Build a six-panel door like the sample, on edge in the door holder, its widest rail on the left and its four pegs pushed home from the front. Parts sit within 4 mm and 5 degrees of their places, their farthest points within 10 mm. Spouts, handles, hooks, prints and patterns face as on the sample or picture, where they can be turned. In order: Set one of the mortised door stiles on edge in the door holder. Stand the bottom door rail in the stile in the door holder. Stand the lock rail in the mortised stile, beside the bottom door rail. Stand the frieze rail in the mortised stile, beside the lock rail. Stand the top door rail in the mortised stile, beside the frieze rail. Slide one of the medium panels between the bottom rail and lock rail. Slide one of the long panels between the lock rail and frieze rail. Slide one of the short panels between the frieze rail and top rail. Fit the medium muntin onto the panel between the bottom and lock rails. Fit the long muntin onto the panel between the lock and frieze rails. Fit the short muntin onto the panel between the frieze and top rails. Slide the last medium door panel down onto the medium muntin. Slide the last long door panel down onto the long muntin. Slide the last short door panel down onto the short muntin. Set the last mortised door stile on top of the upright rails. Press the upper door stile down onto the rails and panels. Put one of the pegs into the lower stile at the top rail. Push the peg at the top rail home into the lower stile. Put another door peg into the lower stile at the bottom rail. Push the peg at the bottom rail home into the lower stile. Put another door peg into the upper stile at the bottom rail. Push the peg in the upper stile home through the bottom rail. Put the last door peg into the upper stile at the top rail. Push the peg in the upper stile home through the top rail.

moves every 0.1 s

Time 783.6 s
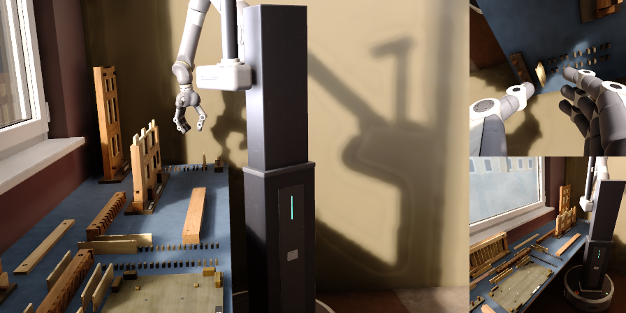C512 R451573792509599511404505529042t500466676i530531679m500532678r470531678e481420749

R516528510491487492500
R513533515492486492500
R508536519494487494500
R503535520496489496500
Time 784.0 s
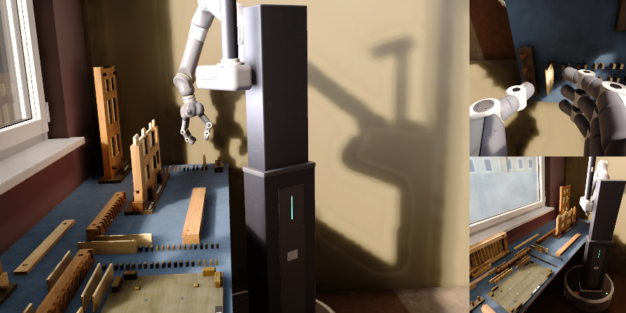C512 R457588798519598501402519507042t500466676i530531679m500532678r470531678e481437759

R500526516497492497500
R499516511499495499500
R498508506
hold
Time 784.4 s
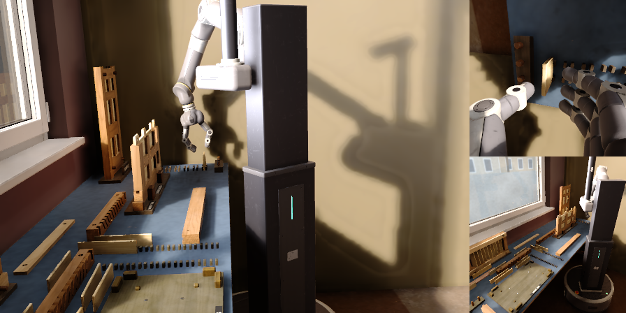C512 R456596804521598500402521498042t500466676i530531679m500532678r470531678e480447763

hold
hold
R501505499
R502512498500499500500
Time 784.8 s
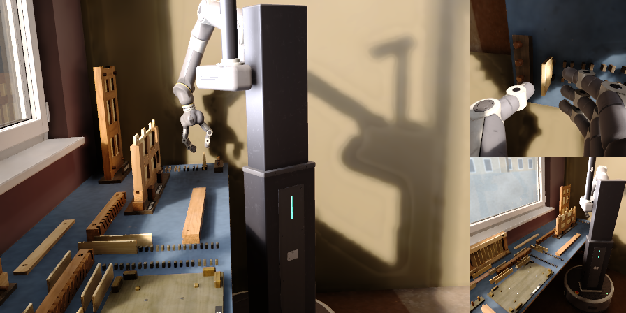C512 R456597803521598500402521499042t500466676i530531679m500532678r470531678e480448763

R501516498500499501500
R501516499
R501515500
R500514500
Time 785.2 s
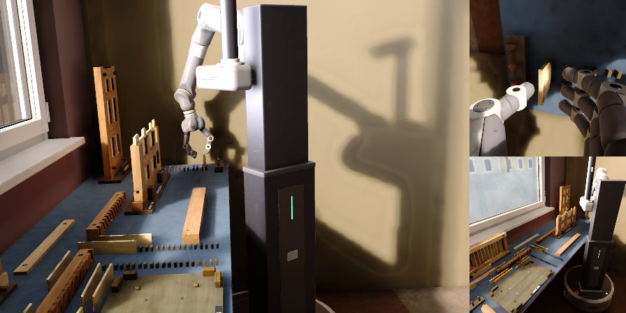C512 R457604803520598500402520498042t500466676i530531679m500532678r470531678e479453764

R500512500e502511503
R501509500
R501505500
hold
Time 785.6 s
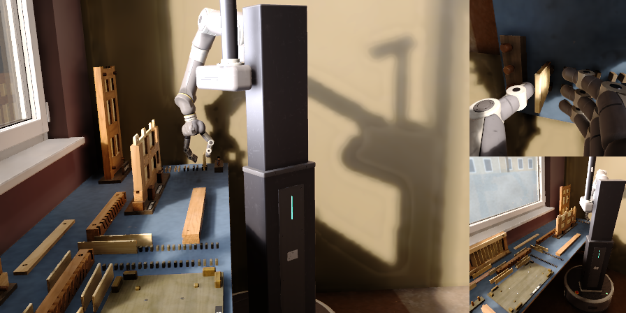C512 R457608803520598501402520498042t500466676i530531679m500532678r470531678e480457765

hold
hold
Rt500503500m500492500
Rm500486497
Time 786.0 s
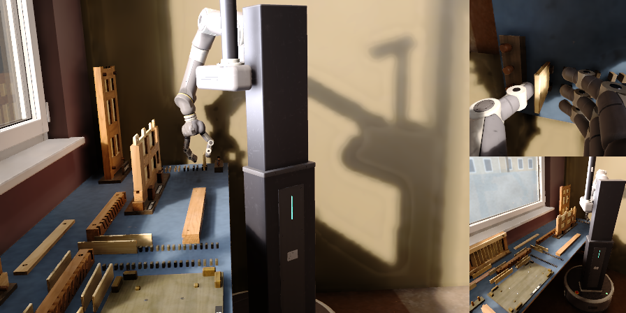C512 R457608803520598501402520498038t500467676i530531679m500528678r470531678e480457765

Rm500486496
Rm500487496
Rm500488496
Rm500489497
